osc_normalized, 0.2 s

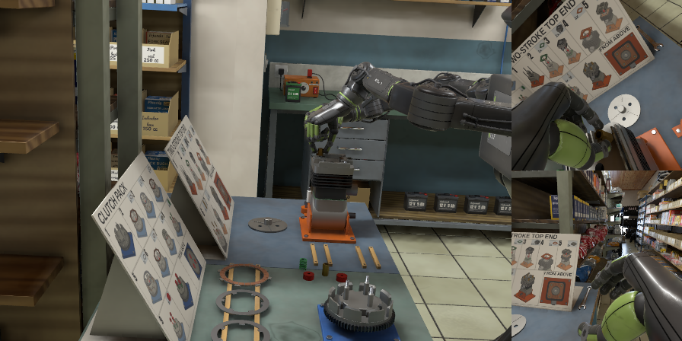R 540 -321 215, 48 62 -62, 86 -17 49, 47, tips 15 16 124, 21 78 126, 4 78 126, -13 78 122, -28 80 109. L 559 -36 225, -1 -1 -100, -100 -4 1, 6, tips 15 -32 125, 16 -62 126, 6 -43 74, -10 -40 66, -21 -39 59. Base. Camera 733 1591 611, 0 -96 -27, -100 -1 5

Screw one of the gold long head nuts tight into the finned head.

[0.000, -0.004, -0.002, 0.000, 0.000, 0.000, 0.02, 0.000, 0.000, 0.000, 0.000, 0.000, 0.000, 0.000, 0.000, 0.000, 0.000, 0.000, 0.000, 0.000, 0.000, 0.000, -0.004, -0.003, 0.001, 0.005, -0.006, 0.396, 1.00, 0.000, 0.000, 0.000, -0.001, 0.019, 0.001, 0.000, 0.000, 0.000, 0.000, 0.000, 0.000, 0.000, 0.000, 0.000, 0.000, 0.000, 0.000]
